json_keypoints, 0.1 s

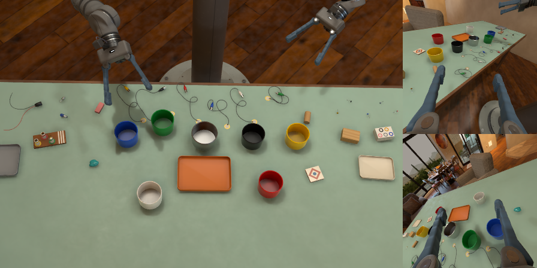R 421 -522 1039, 93 -11 -35, -23 -92 -33, 124. L 458 122 943, 25 -88 -42, -97 -25 -5, 124. Camera 1294 -753 2422, -41 24 -88, 45 89 3
{"right": {"points": [309.2, -509.3, 1081.1, 437.2, -456.0, 1062.6, 404.4, -588.0, 1015.3]}, "left": {"points": [428.4, 227.3, 993.3, 388.5, 104.4, 939.7, 527.7, 140.2, 947.2]}}

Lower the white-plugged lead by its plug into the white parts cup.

{"left": {"points": [428.4, 227.3, 993.3, 407.8, 109.4, 940.8, 508.4, 135.3, 946.2]}}
